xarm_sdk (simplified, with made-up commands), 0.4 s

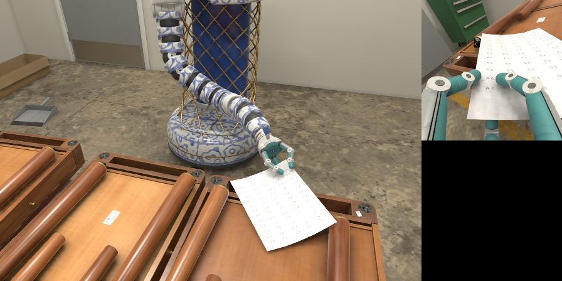R 732 474 138, 78 59 -22, 28 -63 -72, 23, tips 0 -26 147, 13 8 147, -15 9 147. Camera 1622 521 834, -79 -27 -55, -31 95 -2
arm.set_servo_cartesian([731.8, 474.5, 138.0, -106.7, -41.0, -41.9])
arm.set_gripper_position(140)
arm.move_thumb(0.0, -26.4, 146.8)
arm.move_index(13.3, 7.9, 146.8)
arm.move_middle(-15.0, 8.6, 146.8)

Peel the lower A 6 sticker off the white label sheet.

arm.set_servo_cartesian([731.3, 477.2, 136.0, -106.7, -41.0, -41.9])
arm.move_thumb(0.0, -26.0, 146.8)
arm.move_index(13.2, 7.6, 146.6)
arm.move_middle(-14.9, 8.5, 146.9)
